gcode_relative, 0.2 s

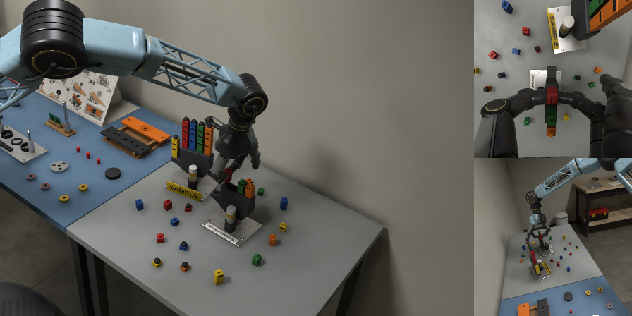R 793 -111 160, -6 17 -98, 83 56 5, 11, tips 0 -20 157, 30 95 177, 0 15 159, -30 96 176. Base. Camera 399 -1164 1022, 30 76 -58, 94 -32 7

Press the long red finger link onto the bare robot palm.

G91 G1 X0.0 Y0.0 Z-0.6 A0.0 B0.0 C0.3 S0.0
